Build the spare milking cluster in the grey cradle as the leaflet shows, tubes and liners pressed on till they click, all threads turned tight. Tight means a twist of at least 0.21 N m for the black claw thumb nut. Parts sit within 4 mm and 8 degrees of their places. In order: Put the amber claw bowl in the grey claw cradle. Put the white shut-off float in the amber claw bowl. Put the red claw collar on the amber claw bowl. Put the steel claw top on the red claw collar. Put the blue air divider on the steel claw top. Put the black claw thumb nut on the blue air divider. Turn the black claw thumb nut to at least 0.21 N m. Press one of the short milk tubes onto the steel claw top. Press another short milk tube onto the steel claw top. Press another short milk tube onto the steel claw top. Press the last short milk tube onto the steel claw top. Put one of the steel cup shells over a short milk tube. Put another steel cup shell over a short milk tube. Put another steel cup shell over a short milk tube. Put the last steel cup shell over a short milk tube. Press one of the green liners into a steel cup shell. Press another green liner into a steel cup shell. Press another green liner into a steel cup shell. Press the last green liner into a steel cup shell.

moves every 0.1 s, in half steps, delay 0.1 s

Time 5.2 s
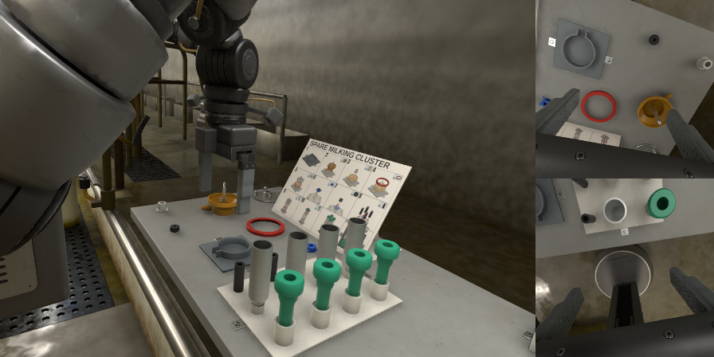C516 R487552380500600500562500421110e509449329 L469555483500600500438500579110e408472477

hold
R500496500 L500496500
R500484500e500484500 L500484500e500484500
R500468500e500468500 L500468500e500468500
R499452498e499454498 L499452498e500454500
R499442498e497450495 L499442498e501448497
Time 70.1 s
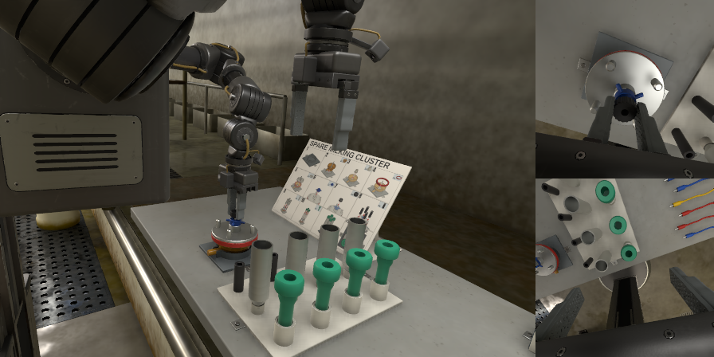C516 R523524379500600500544500410110e534421325 L487591454499600500549500413026e470495505

L500500500500620500500
L500500500500620500500
L500500500500618500500
L500500500500618500500e502496499
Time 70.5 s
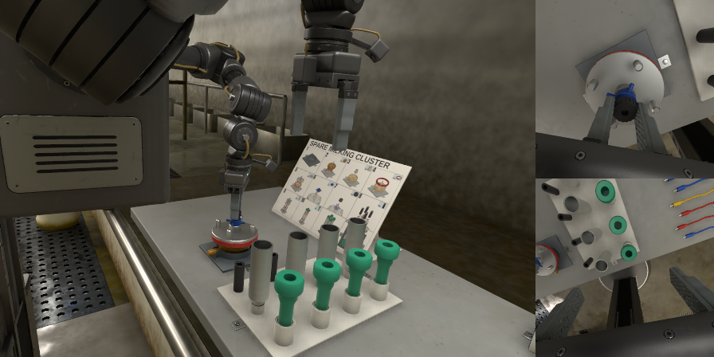C516 R523524379500600500544500410110e534422325 L487591454500600500480500402026e470495505

L500500500500620500500
L500500500500620500500
L500500500500618500500e501494497
L500500500500620500500
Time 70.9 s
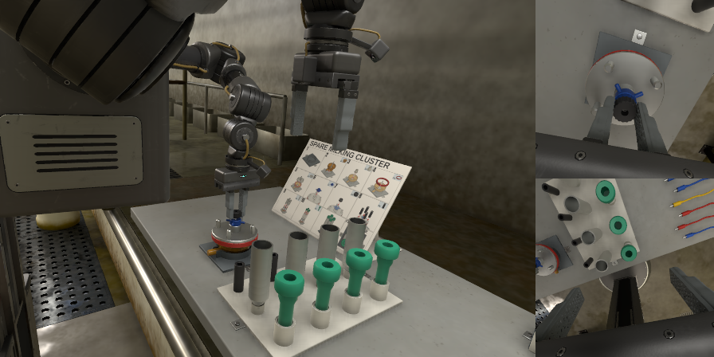C516 R523524379500600500544500410110e534421325 L487591454500600500415500447026e470495505

L500500500500620500500
L500500500500620500500
L500500500500620500500e501494502
L500500500500620500500
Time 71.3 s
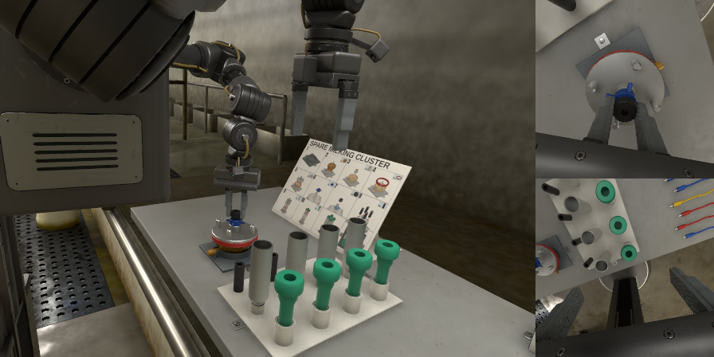C516 R523524379500600500544500410110e534421325 L488591454500600500406500535026e470494504

L499500498500596500500
L500500500500552500500
hold
hold
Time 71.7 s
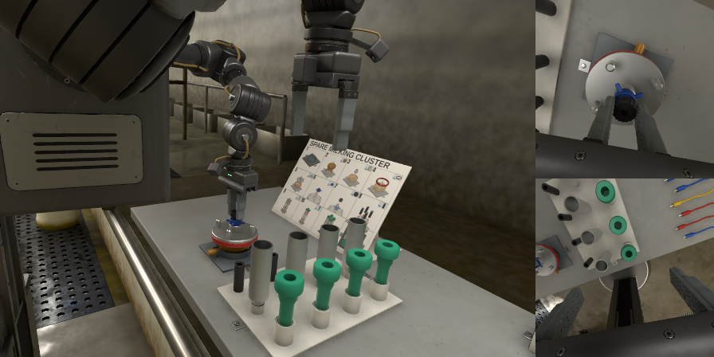C516 R523524379500600500544500410110e534421325 L488591454500600500437500577026e470493504

hold
L498500501500500500510
L498500501500500500507
hold
hold
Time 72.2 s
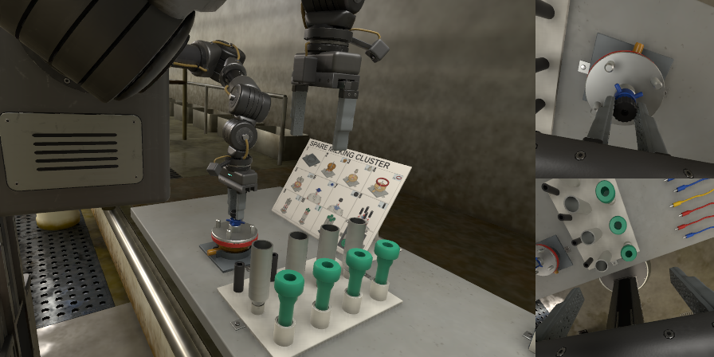C516 R523524379500600500544500410110e534421325 L488591454500600500438500578027e470493505

hold
hold
L502500499500474500500
L502500499500432500500
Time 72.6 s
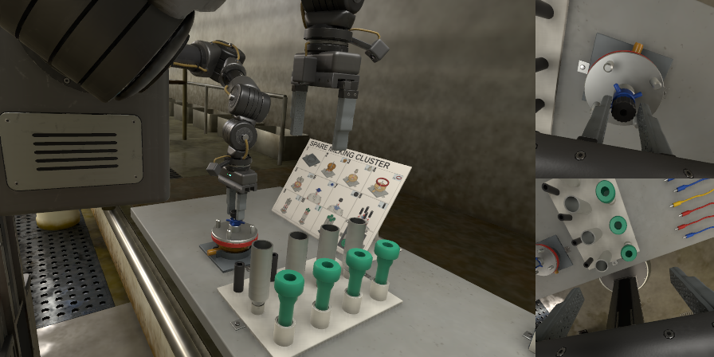C516 R523524379500600500544500410110e534421325 L487591454500600500434500575033e470494505

L500500500500396500500e502500496
L499498498500382500500
L499498498500380500500
L500500500500380500500
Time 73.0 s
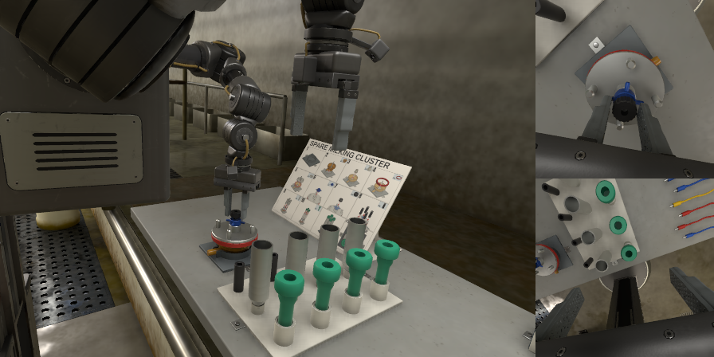C516 R523524379500600500544500410110e534421325 L487591454500600500402500521033e470494504

L500500500500378500500e499500503
L500500500500380500500
L499500498500380500500
L500500500500380500500e498502504
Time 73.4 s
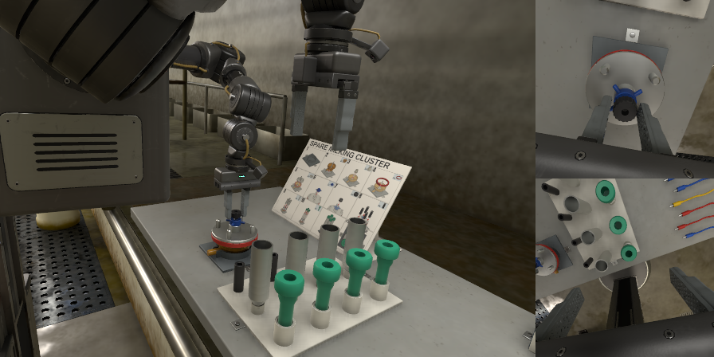C516 R523524379500600500544500410110e534421325 L487591454500600500425500434033e470495505

L500500500500380500500
L500500500500380500500
L500500500500380500500e498502501
L500500500500380500500
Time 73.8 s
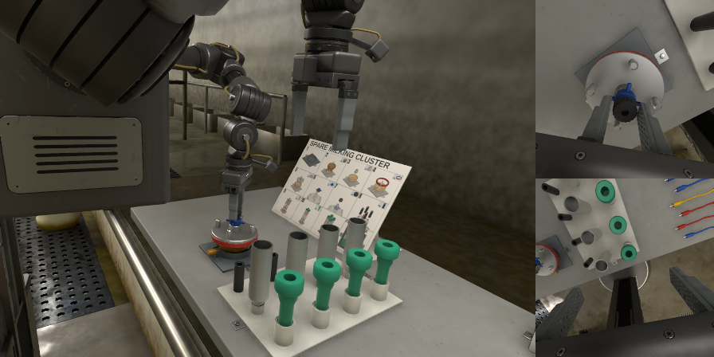C516 R523524379500600500544500410110e534421325 L487591454500600500496500400033e470495505

L500500500500378500500
L499500498500380500500e500500500
L500500500500380500500
L500500500500380500500
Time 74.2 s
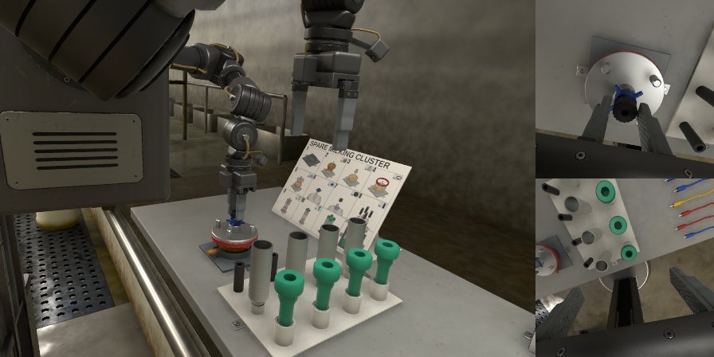C516 R523524379500600500544500410110e534421326 L488591454500600500571500429033e469495505

L500500500500380500500
L500498500500380500500e500500500
L500500500500380500500
L499500498500380500500
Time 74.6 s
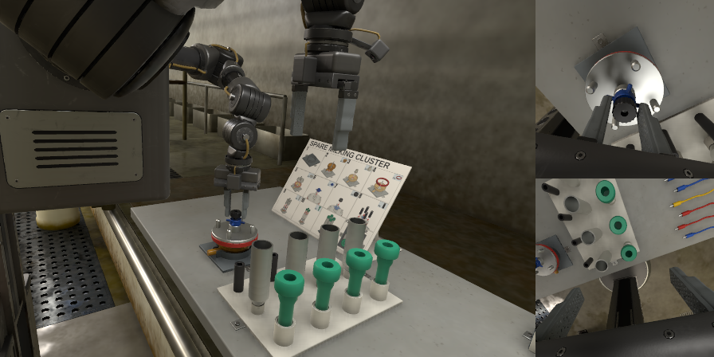C516 R523524379500600500544500410110e534421325 L488591454500600500600500504033e469496505

L499500498500380500500e502502499
L500500500500380500500
L500500500500380500500
L500500500498380501500e500496500
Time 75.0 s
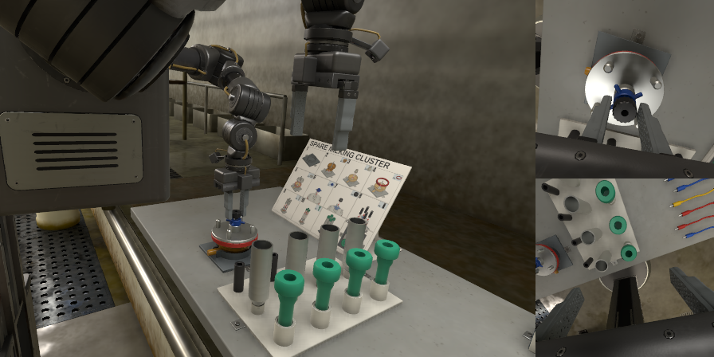C516 R523524379500600500544500410110e534421325 L487591454501600500573500568033e469497505

L500500500498380501500
L500498500500380500500
L500498500500404500500
L500500500500448500500
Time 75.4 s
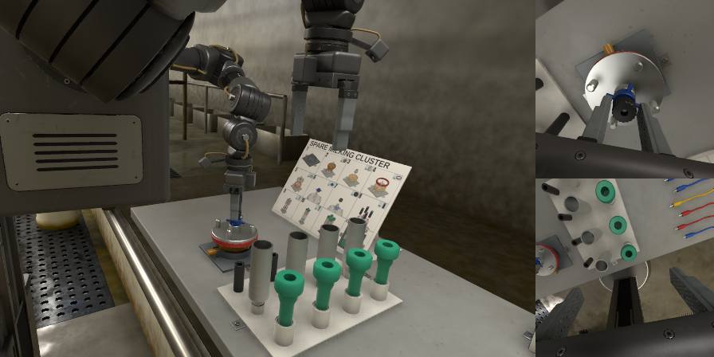C516 R523524379500600500544500410110e534421325 L487591454500600500501500600033e469496505

hold
L500500500500498500500
hold
L499500498500500500489
hold
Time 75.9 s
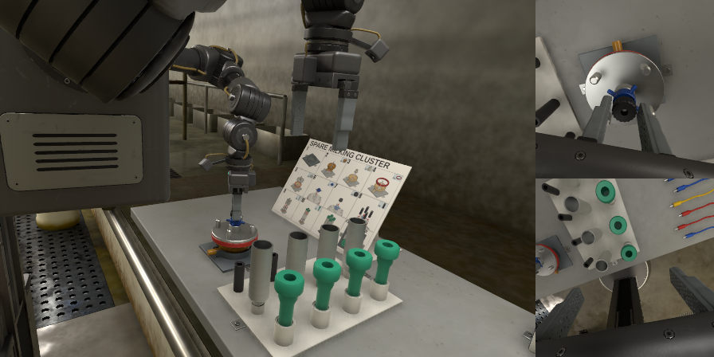C516 R523524379500600500544500410110e534421325 L488591454500600500487500599033e469497505

hold
hold
L500500500500508500500
L500500500500546500495
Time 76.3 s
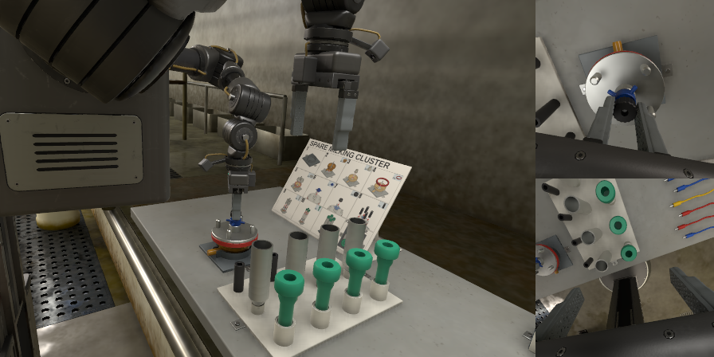C516 R523524379500600500544500410110e534421325 L487591453500600500488500599026e469497505

L500500500500588500500
L500500500500612500500e502494499
L500500500500618500500
L500500500500620500500
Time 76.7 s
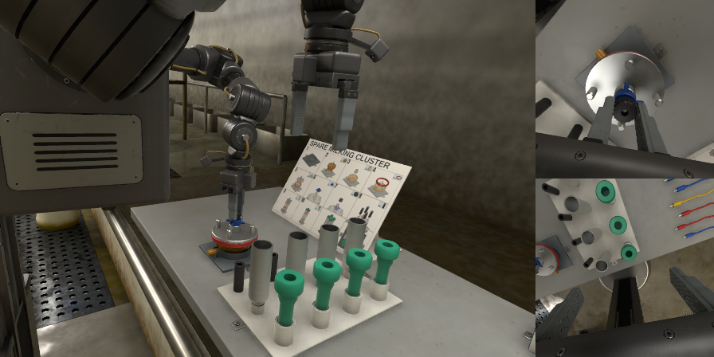C516 R523524379500600500544500410110e534421325 L487591453500600500544500590026e469497505

L500500500500620500500
L500500500500620500500e503494498
L500500500500620500500
L500500500500620500500
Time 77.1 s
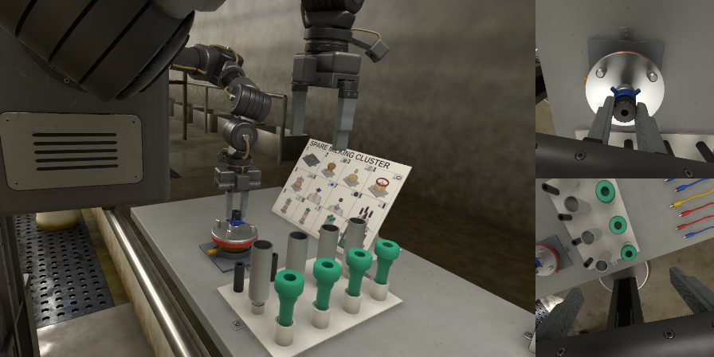C516 R523524379500600500544500410110e534421325 L487591453500600500596500528026e469496505

L500500500500620500500
L500500500500620500500e503494498
L498500501500620500500
L500500500500620500500
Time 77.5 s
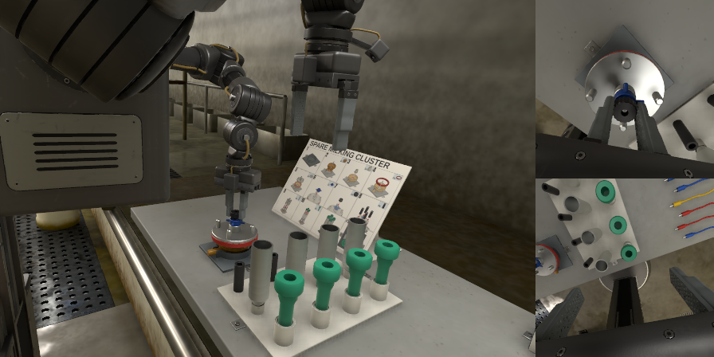C516 R523524379500600500544500410110e534421325 L487591453500600500586500450026e469496505

L500500500500620500500
L500500500500620500500e503494501
L498500501500620500500
L500500500500620500500
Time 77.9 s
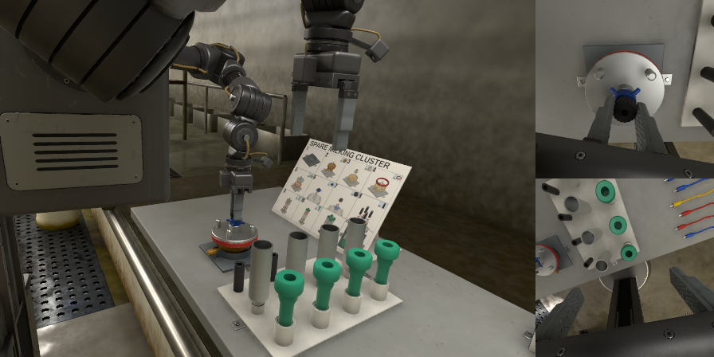C516 R523524379500600500544500410110e534421325 L487591454500600500523500403026e470495505

L500500500500620500500
L500500500500622500500e501496502
L500500500500620500500
L500500500500620500500
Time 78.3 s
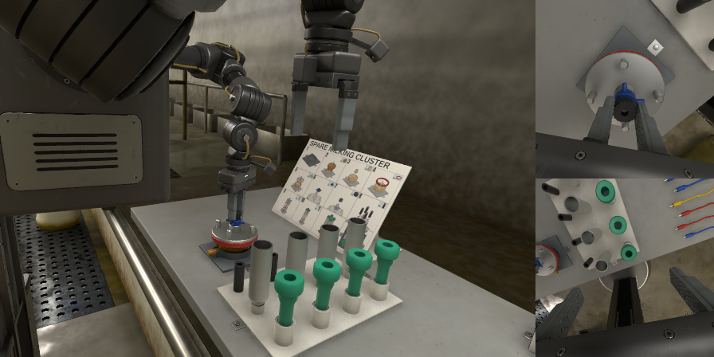C516 R523524379500600500544500410110e534421325 L487591454500600500444500417026e470495505

L500500500500620500500e502494499
L500500500500620500500
L500500500500620500500
L500500500500620500500
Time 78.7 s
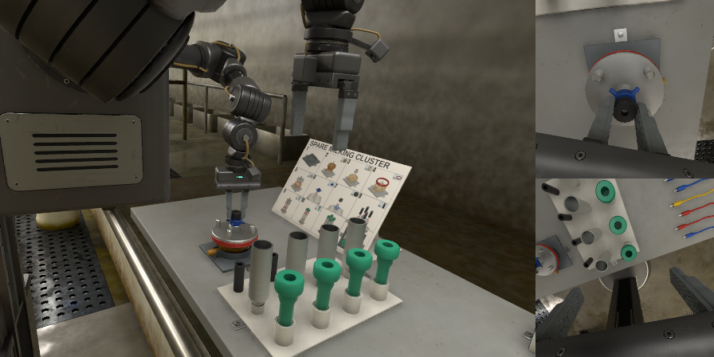C516 R523524379500600500544500410110e534421325 L487591454500600500400500494026e471494504

L500500500500620500500e500496500
L500500500500620500500
L500500500500614500500
L500500500500576500500
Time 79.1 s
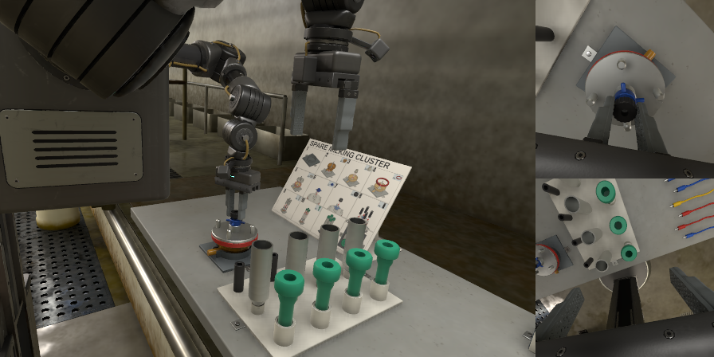C516 R523524379500600500544500410110e534421325 L487591454500600500421500561026e471494504

hold
hold
hold
L500500500500500500510
L500500500500500500507
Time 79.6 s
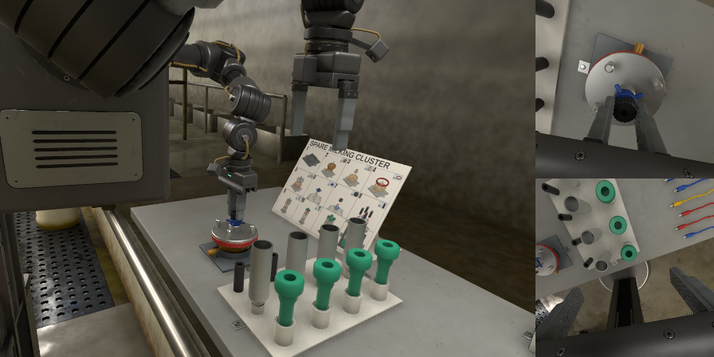C516 R523524379500600500544500410110e534421325 L487591454500600500437500578026e470494504

hold
hold
L500500500500492500500
L500500500500454500500
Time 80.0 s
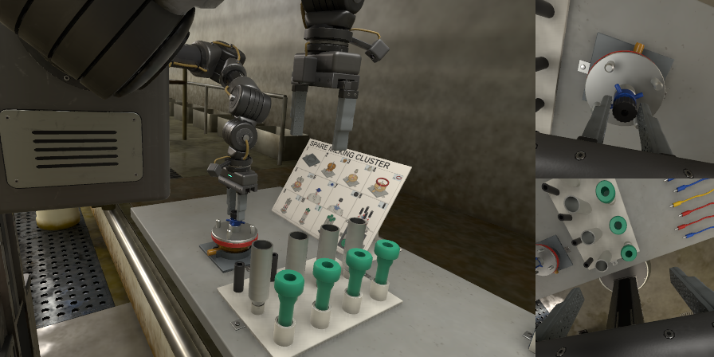C516 R523524379500600500544500410110e534421325 L488591454500600500437500578033e470494504

L500500500500412500500e503494501
L500500500500388500500
L499498498500382500500
L499498498500382500500
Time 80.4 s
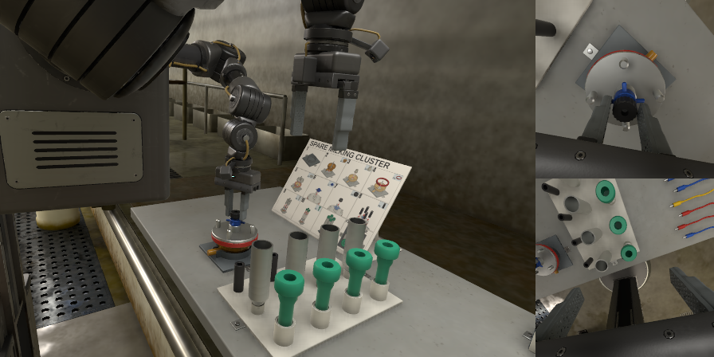C516 R523524379500600500544500410110e534421325 L488591454500600500408500539033e471494504

L498500501500380500500
L498500501500380500500e499498503
L500500500500380500500
L502500499500378500500
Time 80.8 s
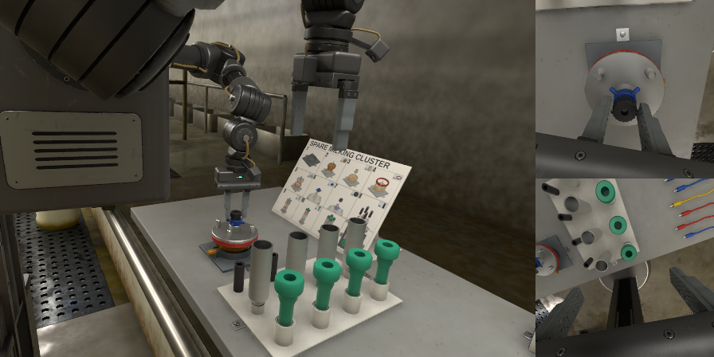C516 R523524379500600500544500410110e534421325 L487591454500600500408500460033e470494505

L502500499500378500500
L499500498500380500500
L497500499500382500500e500500500
L498500501500380500500
